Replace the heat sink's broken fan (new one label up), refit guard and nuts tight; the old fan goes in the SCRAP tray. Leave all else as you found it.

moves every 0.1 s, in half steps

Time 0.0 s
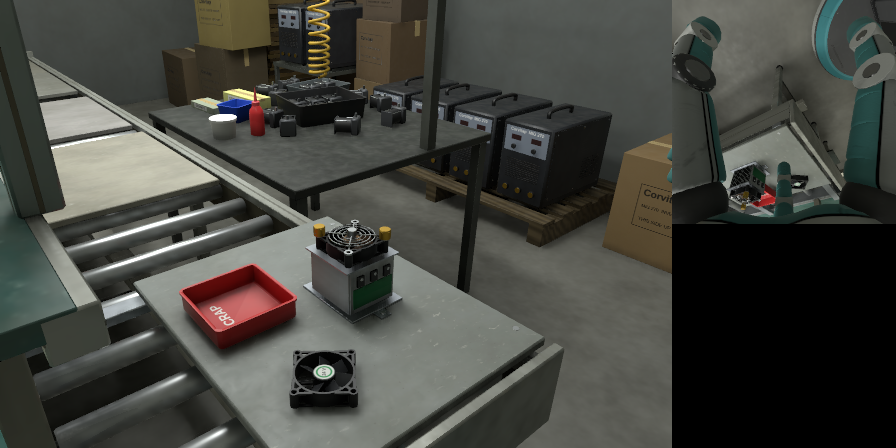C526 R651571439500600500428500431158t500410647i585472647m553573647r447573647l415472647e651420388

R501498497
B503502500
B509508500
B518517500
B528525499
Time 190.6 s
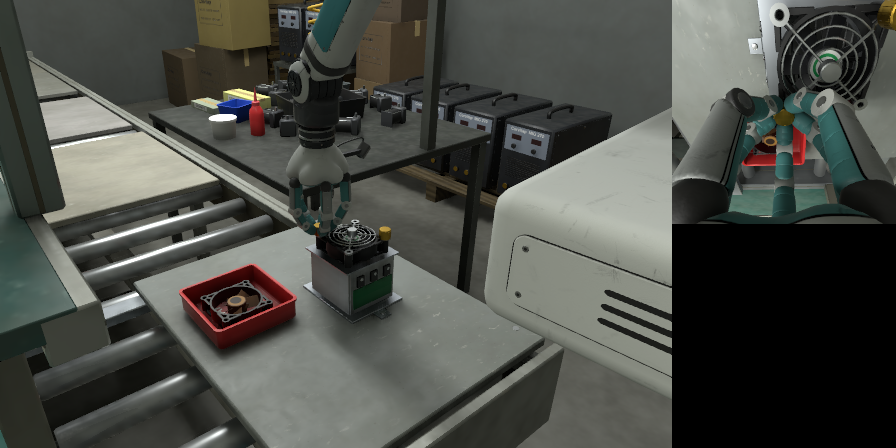C526 R495604463500600500460500408016t500485646i515494646m510513647r491514646l485495646e536469402

R500496500500604500500i489505494
R500496500500604500500r506490494
R500496500500604500500
R502496499500604500500
R502496499500604500500
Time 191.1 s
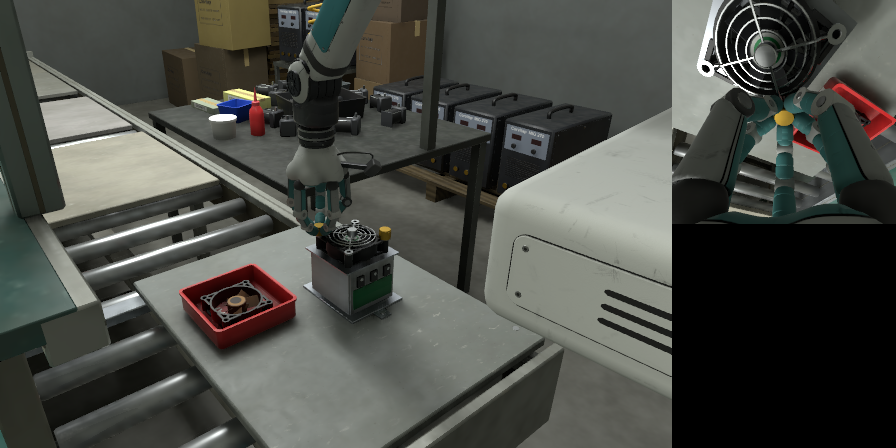C526 R495604463500600500402500482016t500485646i515494646m510512647r492513646l485495646e536470402

R500496500500604500500
R500496500500602500500
R500496500500602500500
R502496499500604500500
R502496499502604499500
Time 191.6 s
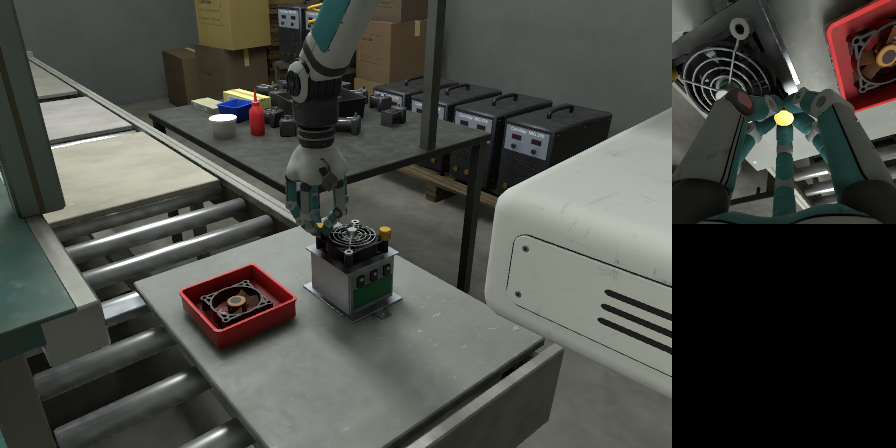C526 R495604463500600499423501564015t500484646i515494646m510512646r491513646l485495646e536470402

R502496499502604499500i490506494m491490493r505490494
R502496499501604502500
R502496499501604502500
R502496499500604500500
R502496499500604500500
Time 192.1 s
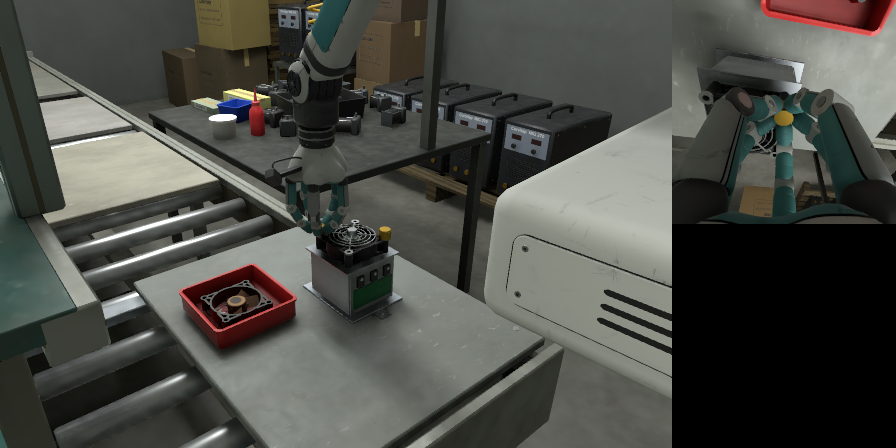C526 R495604463500600500521500598015t500484646i515494646m509513646r491513646l485495646e536470402

R502496499500604500500
R502496499500604500500
R502496499500604500500
R502496499500604500500
R502496499500604500500m492489492l510504494
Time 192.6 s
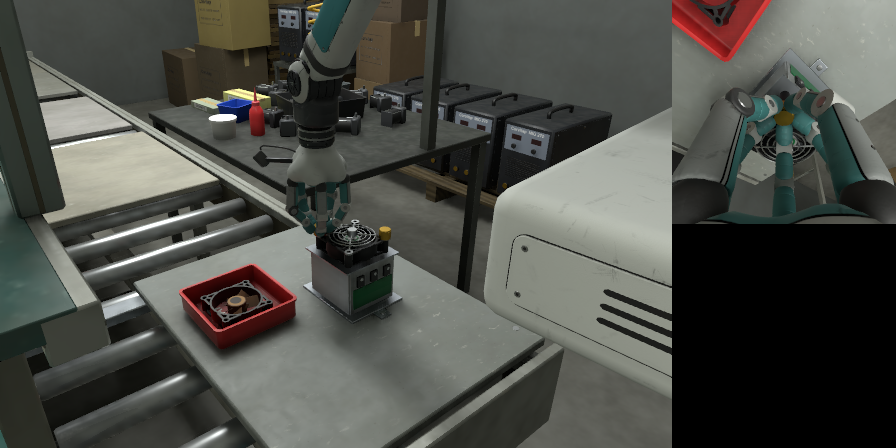C526 R495604463500600500593500537016t500484646i515494646m509513646r491513646l485495646e536470402

R502496499500604500500
R502496499502602499500
R502496499502602499500
R502496499501602502500
R502496499501574502500
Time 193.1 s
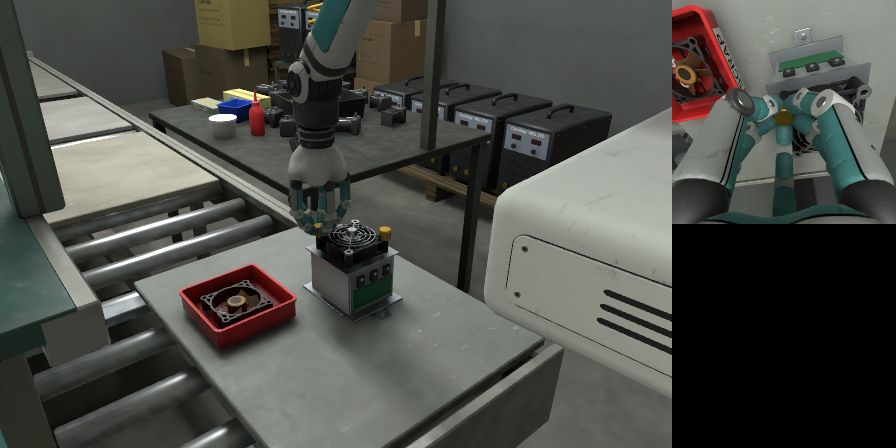C526 R495604463500600500588500452016t500485646i514494646m509513646r491513646l484495646e536469402

R502496499500532500500
Rt500507496i493505496m494490494r504493496l508503496
Rt500506497i494505497m495491495r503493497l507503497
hold
Ri494504496
Rt500504498i496503497m496494496r502495497l505502497
R501496497500498500500t500501499i499501499m499498499r501499499l501500499
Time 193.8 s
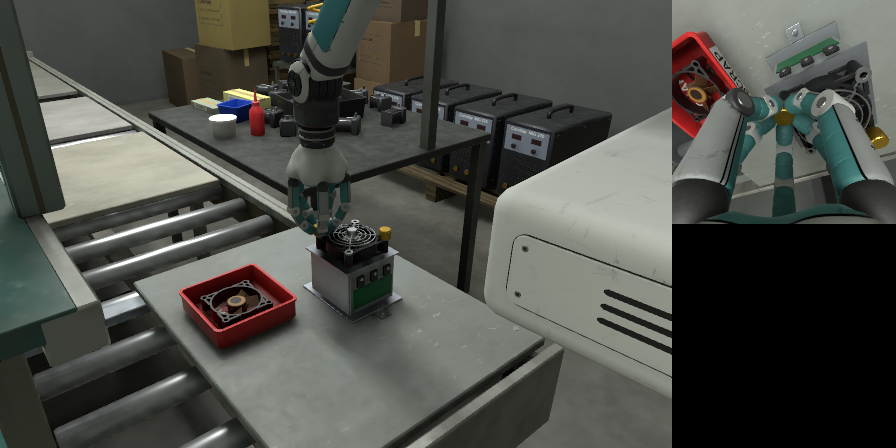C526 R495604463500600500574500433016t500484646i515495646m510513647r490514647l484496647e536469402

R502496499500494500500t500499500i501500500m500501500r500501500l499500500
R502498499500488500500
R502498499500476500500t500499500i501500500m500500499r499501500l499500500
R501498497500454500500t500499500m501500500l499500500
R502498499500432500500t500496500i503499500m503502500r497503500l496499500
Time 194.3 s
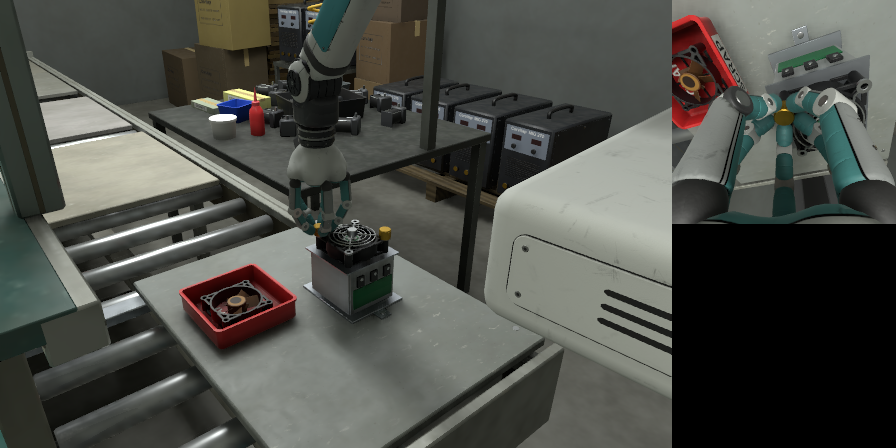C526 R495604463500600500584500445020t500483646i516495647m510515647r489515647l482495647e536469402

R502496499500412500500i504498500m503503500
R502496499500400500500t500497500
R502496499500396500500t500498500i503499500l499499500
R502498499500396500500
R502498499500394500500
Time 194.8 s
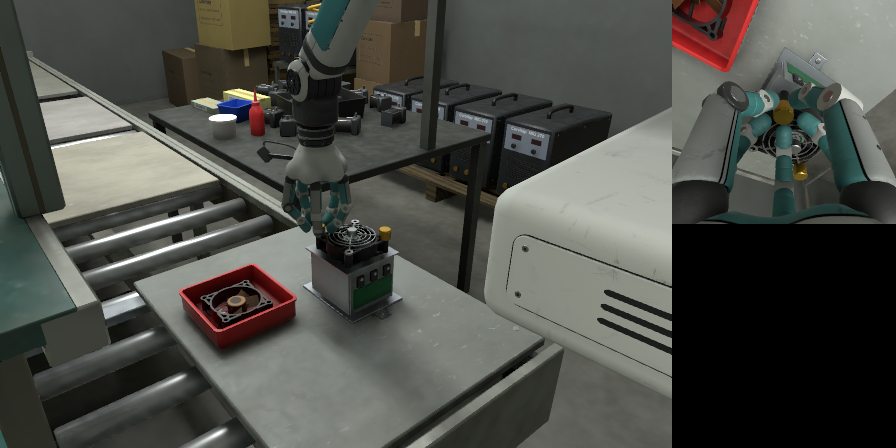C526 R495603463500600500592500538028t500478646i521493646m514518647r487518647l479494647e536469402

R504498499498394501500
R503498497498396501500
R502498499500396500500
R502498499500394500500
R502498499500394500500
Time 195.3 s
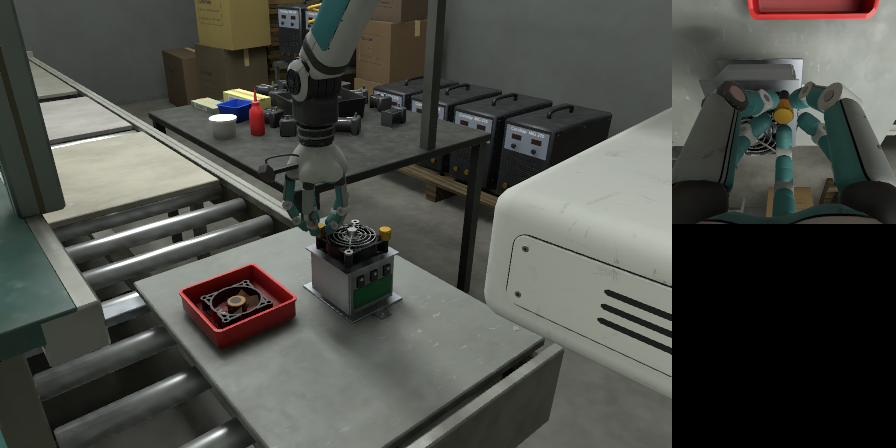C526 R495603463500600500518500598028t500478646i521493647m514518647r487518647l479494647e536469402

R502498499500396500500
R502498499500396500500
R502498499500394500500
R502498499498394501500
R502498499498396501500
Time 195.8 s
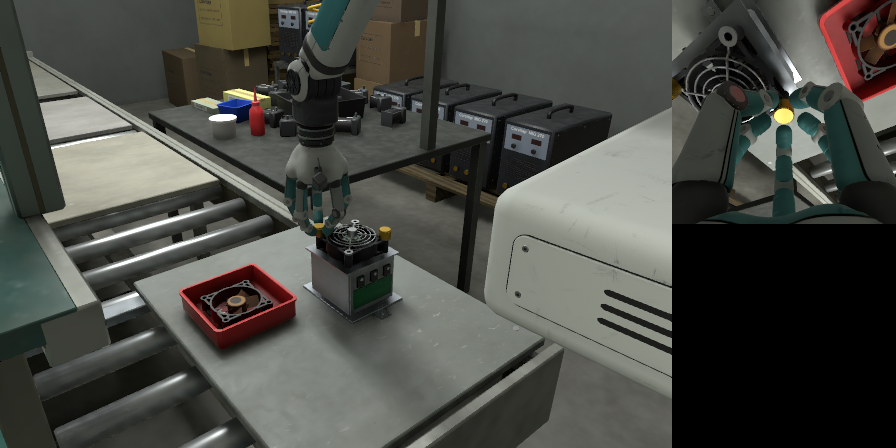C526 R495603463500600500427501569028t500478646i521493647m514518647r487518647l479494647e536469402

R502498499500396500500
R502498499500394500500
R501498497500394500500
R501498497501396502500
R502498499501396502500
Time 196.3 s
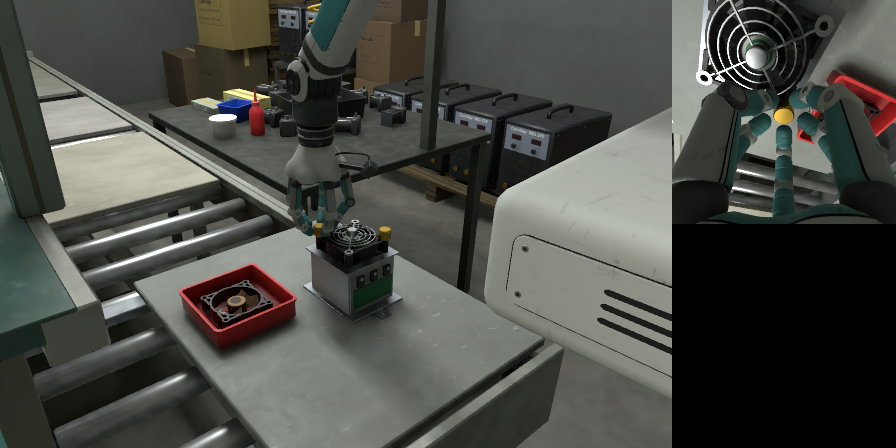C526 R495603463500600500403500477028t500478646i521493647m514518647r487518647l479494647e536469402

R502498499500394500500
R502498499500394500500
R502498499500396500500
R502498499500396500500
R502498499500394500500
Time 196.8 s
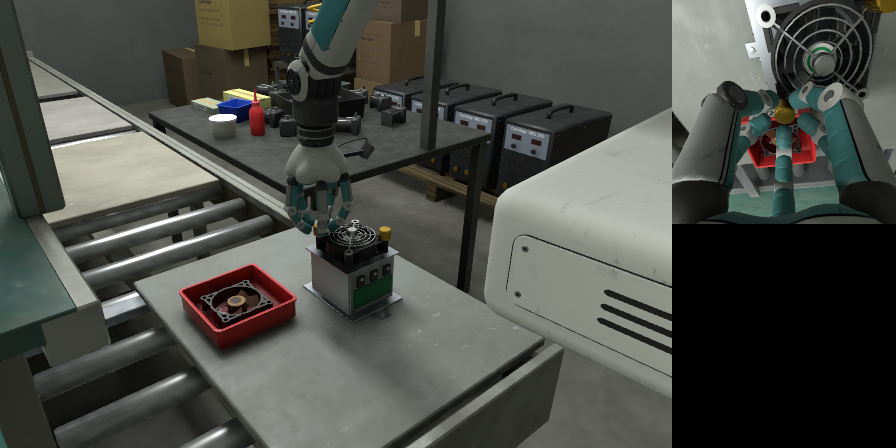C526 R495603463500600500466500406028t500478646i521493647m514518647r487518647l479494647e536469402

R502498499500394500500
R502498499501400502500
R502498499501436502500
R504498499500476500500
hold
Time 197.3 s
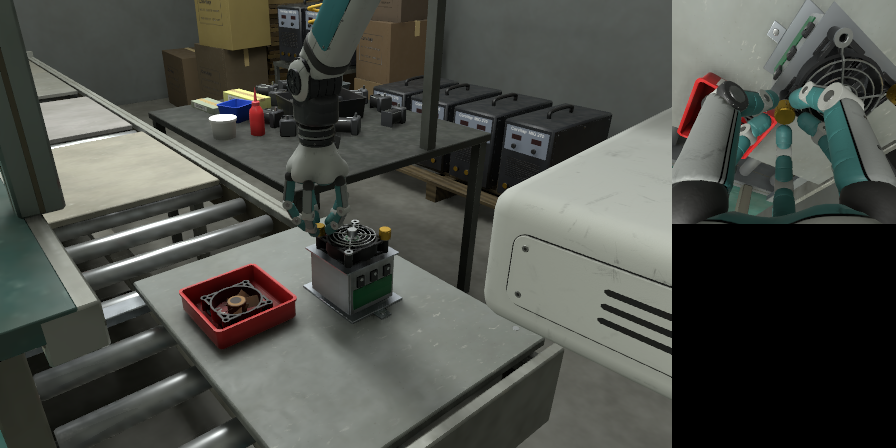C526 R495603463500600500534500406028t500478646i521493647m514518647r487518647l479494647e536469402

hold
R502500499500502500500t500501500i499501500m498499500r502498499l502500500
R502500499500504500500t500504500i496502500m496496500r504495499l505501500
R501500497500506500500
R501498497500508500500t500504500i495501500m497495500r503496500l505502500
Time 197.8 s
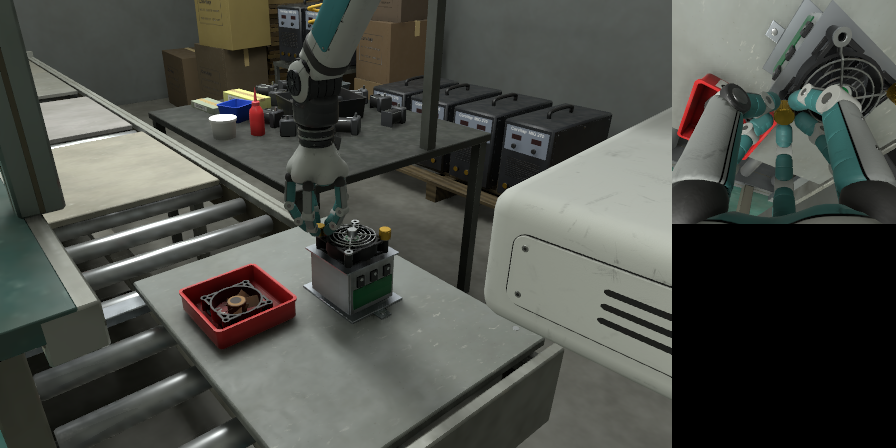C526 R495604463500600500533500405023t500480646i520494647m511516647r489516647l482494647e536469402

R502498499500514500500t500504500i495501500m496495499r503496500l505502500
R502498499501524502500t500504500i495501500m496495499r503496500l505502500
R502498499501548502500t500501499i497501498m497496498r502497498l504501498
R502500499500572500500t500504497i493503495m494493495r504493495l508502495
R502500499499588498500t500508495i488505492m491489492r506489492l513503492
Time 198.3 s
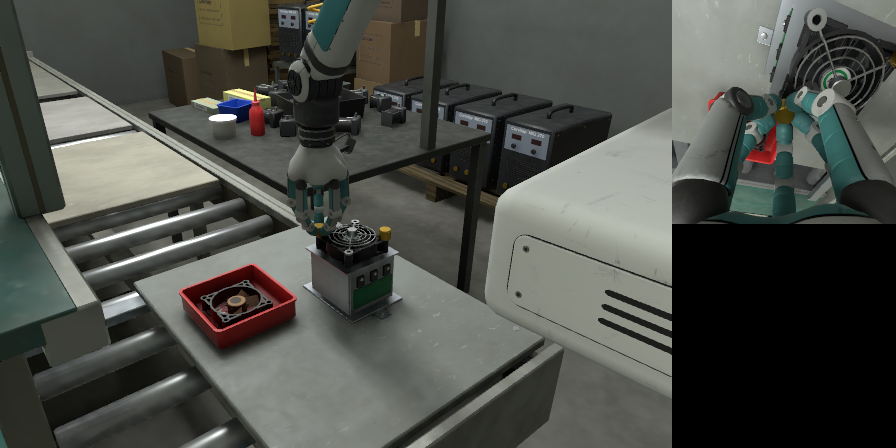C526 R495604463500600500496500400017t500483646i516494647m510513648r491513647l485495647e536469402

R502498499500598500500m491489492l513504492
R503498501500604500500
R503496501500604500500m492490493
R502496499500604500500
R502496499502604499500
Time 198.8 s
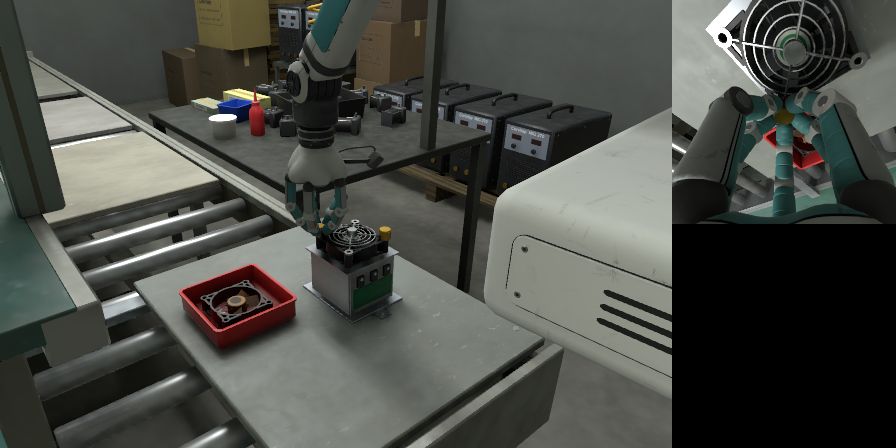C526 R495604463500600500422500438015t500484646i516495646m509512647r492513646l485495647e536470402

R502496499500604500500
R502496499500604500500
R502498499500604500500
R502496499500602500500
R502496499500604500500
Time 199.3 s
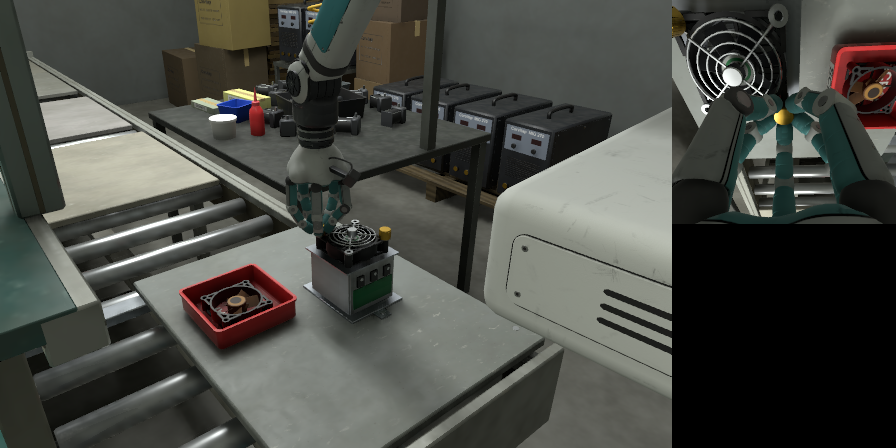C526 R495604463500600500405500531015t500484646i516495646m509512647r492513646l485495647e536470402

R502496499500604500500
R502496499500604500500
R502496499500604500500
R501496497500604500500
R501496497500604500500
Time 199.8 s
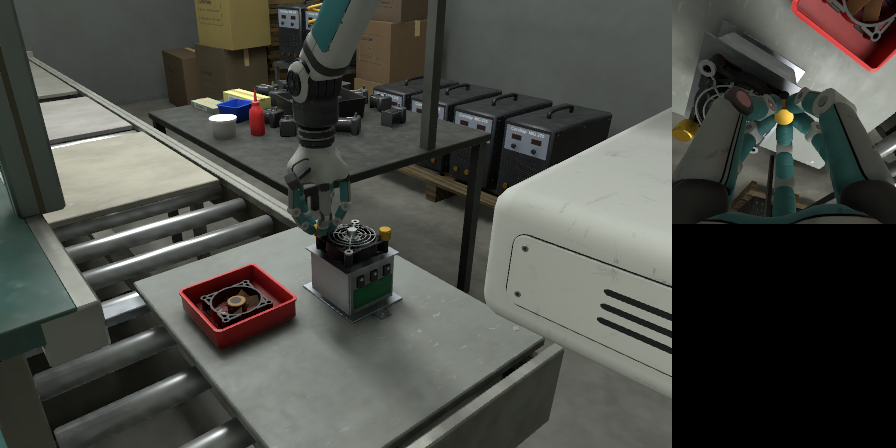C526 R495604463500600499482501598015t500484646i516495646m509512647r492513646l485495647e536470402

R501496497500604500500
R501496497500604500500
R502496499502602499500
R500496500502602499500
R499496498501604502500r504489494
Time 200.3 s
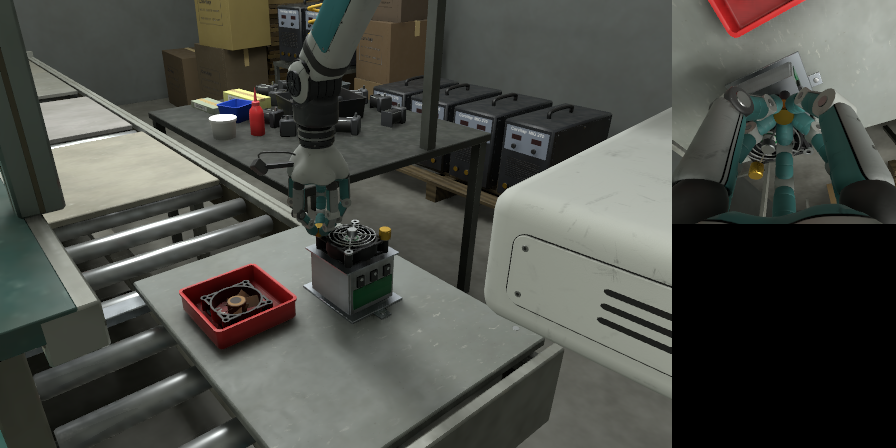C526 R495604463501600500571500570015t500484646i515495646m509512647r491513646l485495647e536470402

R500496500501604502500
R500496500500604500500
R500496500500604500500
R500496500500604500500i490503494
R500496500502604499500
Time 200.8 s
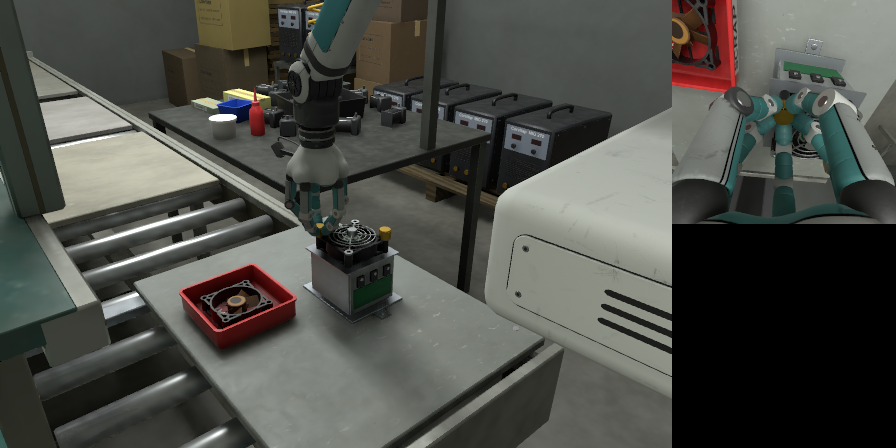C526 R495604463500600499598500479015t500484646i515495646m509513647r491512646l485495647e536470402

R500496500502602499500
R500496500501572502500
R500496500501532502500
hold
hold
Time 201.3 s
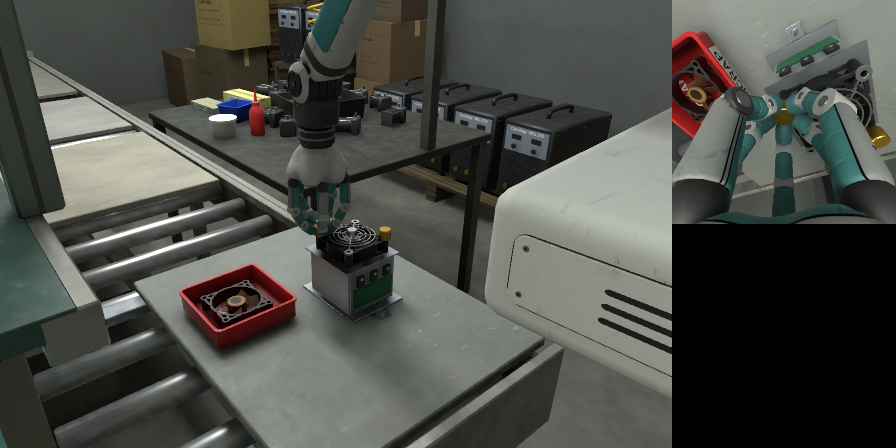C526 R495604463500600500574500432015t500484646i516495646m509513647r491512646l485495647e536470402

R500496500500496500500t500506496i491503495m493490493r505491494l511504493
R500496500500494500500t500503499i496501498m497496497r502496498l505502497
R500496500500488500500t500499500i501500500m500500501r499500500l499500500
R502496499501478502500m501500500
R502496499501458502500t500499500m501500500r499500500
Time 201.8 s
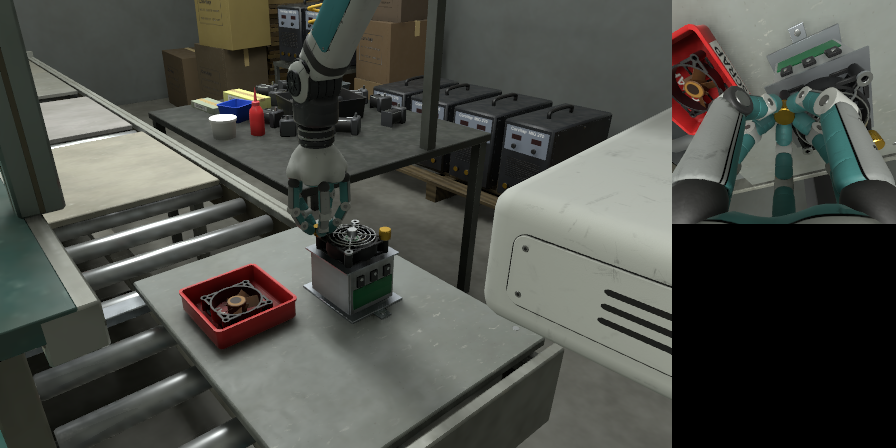C526 R495604463500600500580500440018t500483646i517495646m510514648r490514647l484494647e536469402

R502498499500436500500t500499500i500499500m501500499r500500499l499500500
R502498499500414500500t500498500i502499500m501501499r500502499l498499500
R502496499500402500500t500496500i504498500m502502499r498504499l496499500
R502496499500398500500t500497500m503503499
R502498499500396500500i502499500r498503500l497499500
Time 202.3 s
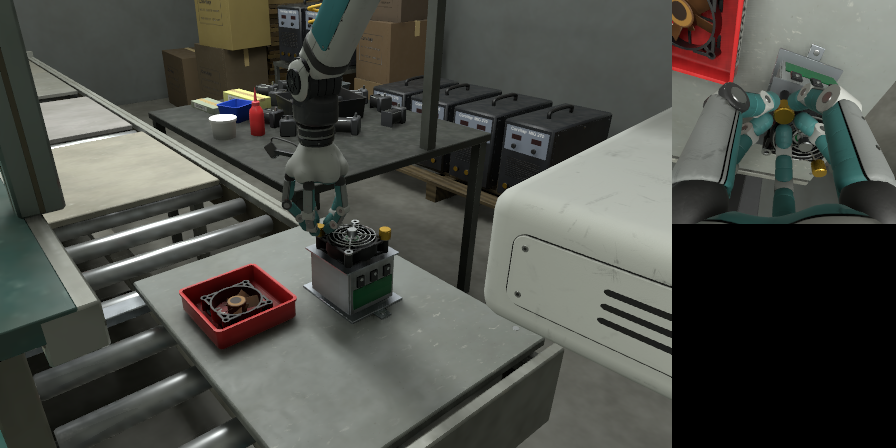C526 R495603463500600500599500515025t500479646i520493646m512516647r488517646l481493647e536469402

R504500499500396500500t500499500m502502500
R502498499500396500500i501500500
R502498499500396500500
R502498499500396500500
R502498499498396501500
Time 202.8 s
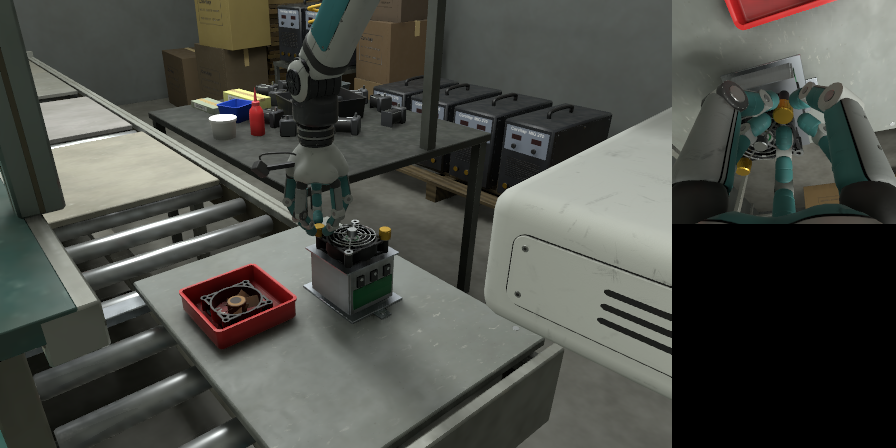C526 R495603463500600500551500586028t500478646i521493646m513518647r487518646l479493647e536469402

R502498499498396501500
R502498499500396500500
R502498499501396502500
R501498497500396500500
R504498499500396500500t500499500
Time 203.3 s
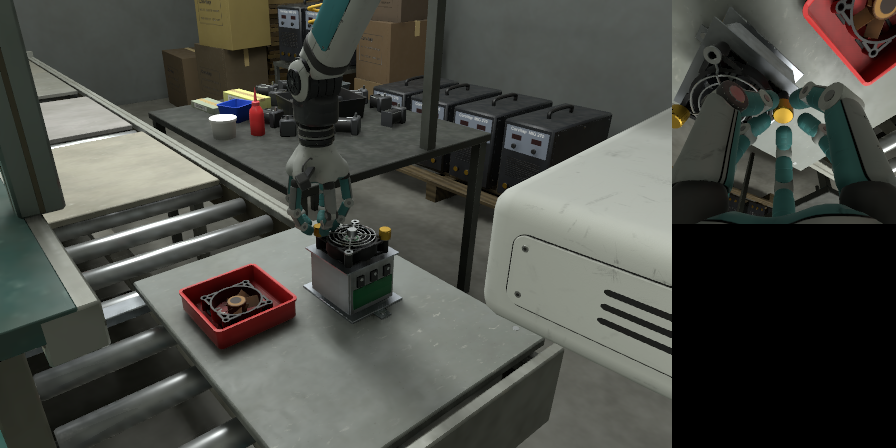C526 R495603463500600500448500585029t500478646i521493646m513518647r487518646l479493647e536469402

R502498499500396500500
R502498499500398500500
R501498497500396500500
R502498499500396500500
R502498499500396500500
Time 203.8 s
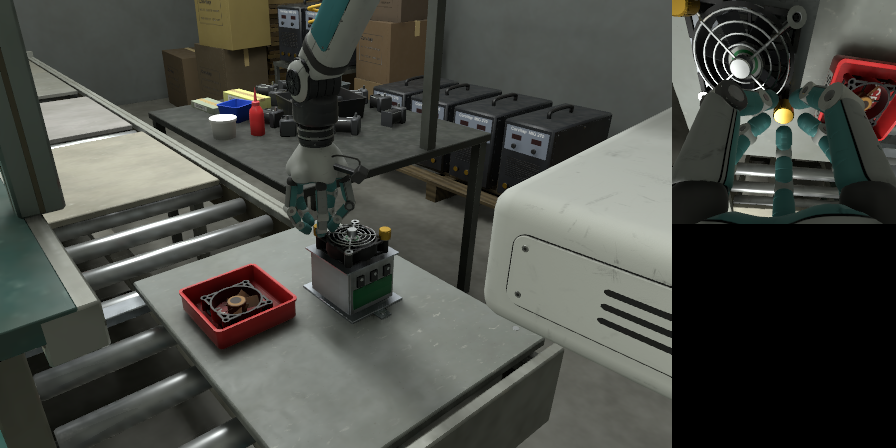C526 R495603463500600500400500504029t500477646i521493646m513518647r487518646l479493647e536469402

R502498499500396500500
R502498499500396500500
R502498499500396500500
R502498499500396500500
R502498499500396500500
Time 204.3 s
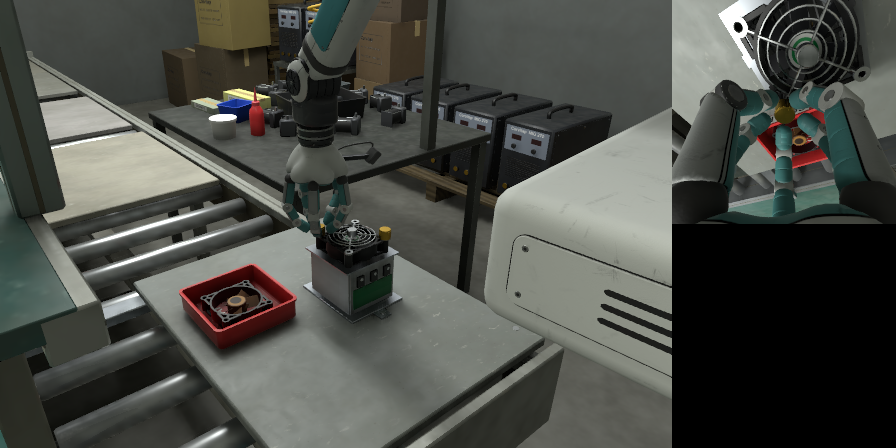C526 R495603463501600500441500419029t500477646i521493646m513518647r487518646l479493647e536469402

R502498499500396500500
R502498499500404500500
R503498497500440500500
hold
R502498499
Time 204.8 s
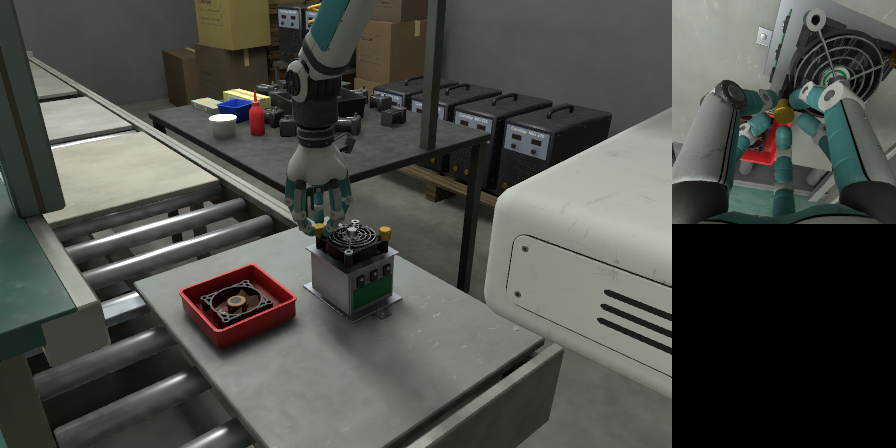C526 R495603463501600500503500400029t500477646i521493646m513518647r487518646l479493647e536469402

hold
Rt500501500i499500500m499499500l502501499
Rt500504500i496501500m497496500r502497500l505502499
R502500499501502502500r502497501l505502500
R502500499501506502500t500504500i496502500m497496500
R502498499500508500500t500504500i496502500m497496500r503497500l504502500
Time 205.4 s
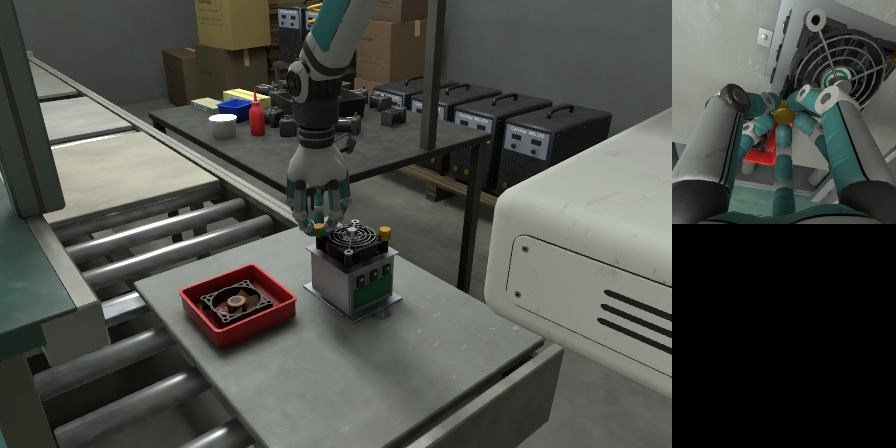C526 R495604463500600501501501400022t500481646i518494646m511515647r488516647l483495647e536469402

R502498499500514500500t500504501i496502501m499500500r503496500l505502500
R502498499500524500500t500504500i495501500r503496499l501500499
R502498499500548500500t500499500i500500499r502497500l500500499
R502500499500572500500t500504497i492503495m494491495r504494496l509502495
R501500497500588500500t500509494i486506491m490486491r508488491l516504491
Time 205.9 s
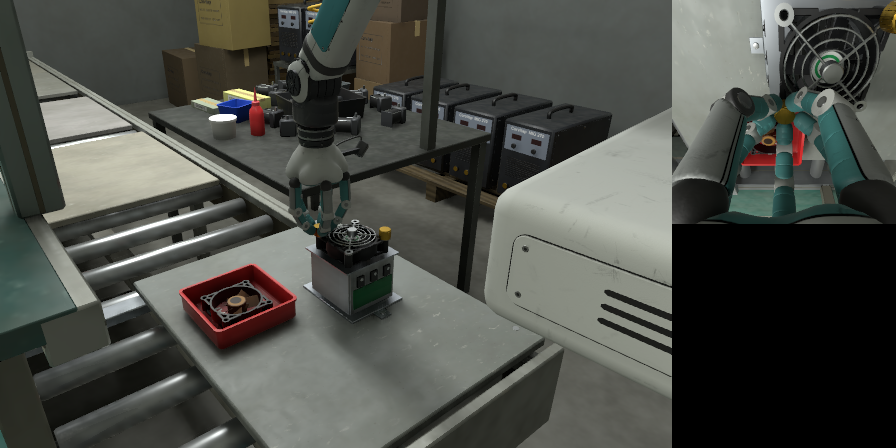C526 R495604463500600500465501406018t500484647i516494647m510514647r491514647l484495647e536469402

R502498499500598500500t500513492i481507488m488483488r510484488l520506488
R502498499500602500500t500513493i482508488m489484489l519506489
R502498499500602500500t500512494i482508489r509486490
R502496499501602502500i483509489
R502496499501596502500r508485490l518507489
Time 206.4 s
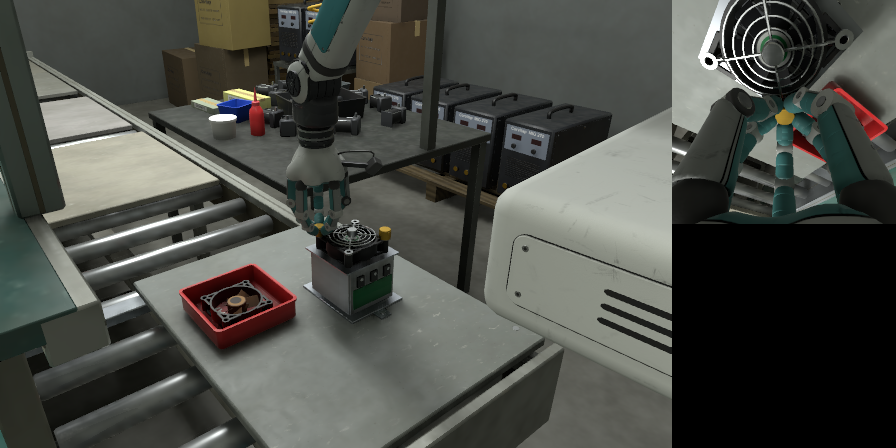C526 R495604463500600500404500474015t500485646i515494646m510513646r492513646l486495646e536470402

R501498497500572500500
R501498497500548500500
R501498497500536500500
R502496499500534500500
R500498500500534500500
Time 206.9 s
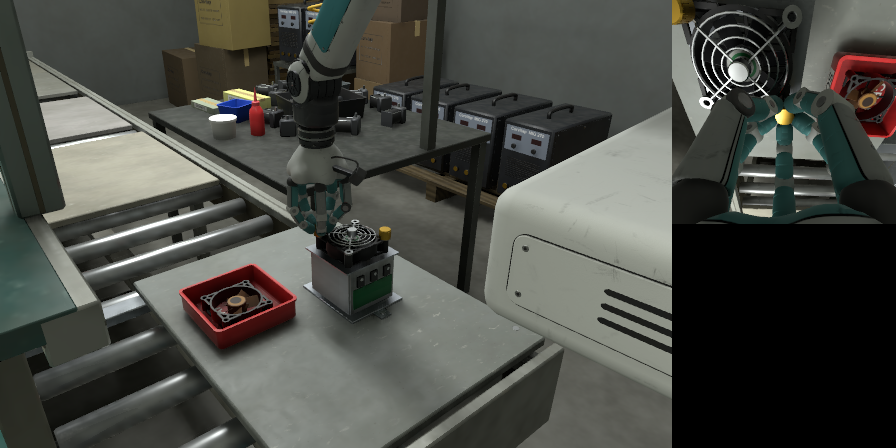C526 R495604463501600500403501523015t500485646i515494646m510513646r491513646l486495646e536470402

R500498500500538500500
R501496497500562500500
R500498500501588502500
R500498500501598502500
R500496500500600500500t500512493i483510489m490485490r508485490
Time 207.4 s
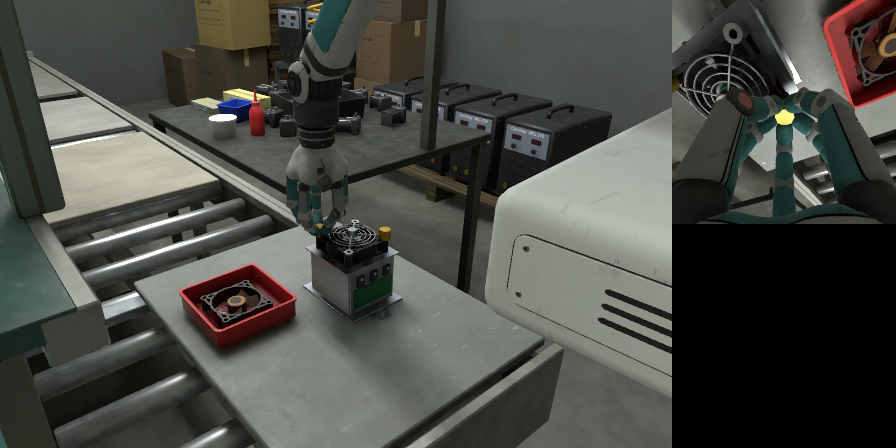C526 R495604463500600500437500577015t500485646i515494646m509513646r491513646l486495647e536470402

R500498500500602500500
R500496500500602500500
R500496500501602502500
R500498500501602502500
R500496500500602500500
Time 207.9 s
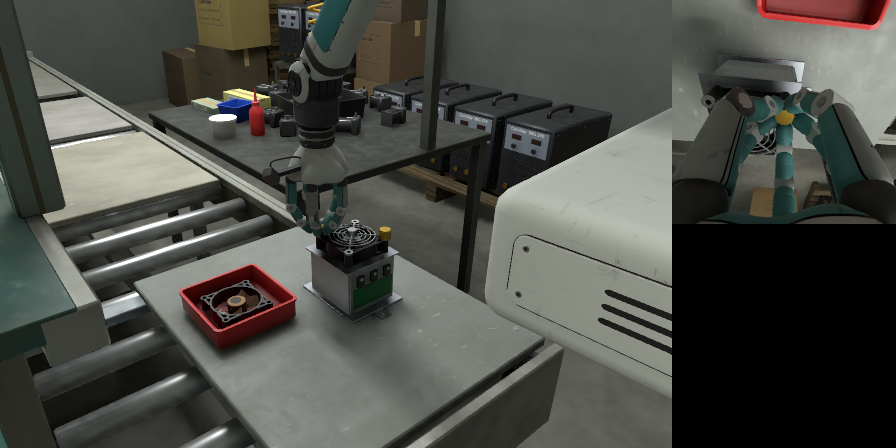C526 R495604463500600499527501596015t500485646i515494646m509513646r491513646l486495647e536470402

R501496502500598500500i484510489m491484490r508484490l518507489
R501496502502570499500
R501496502502540499500
R501496502501526502500
R503496501501522502500
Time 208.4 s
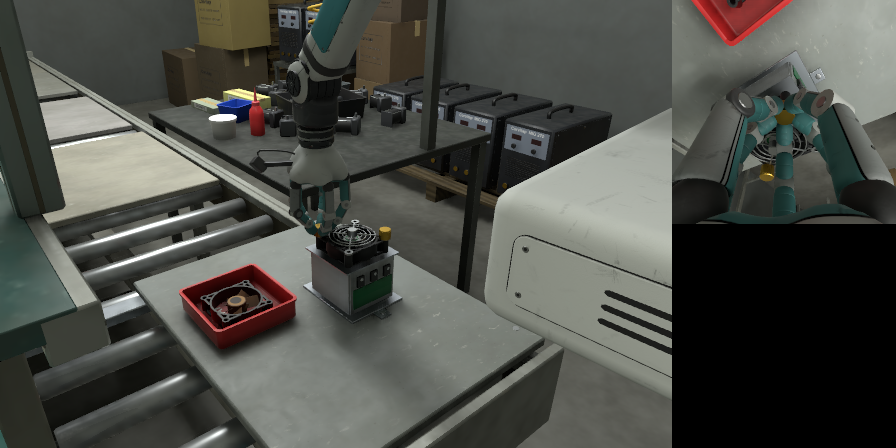C526 R495604462500600499575500566015t500485646i515494646m510513646r491513646l486496647e536470402

R503496501500522500500i484511489r507483489
R501496502500526500500
R503496501501542502500
R503496501503556501500
R503496501502548499500
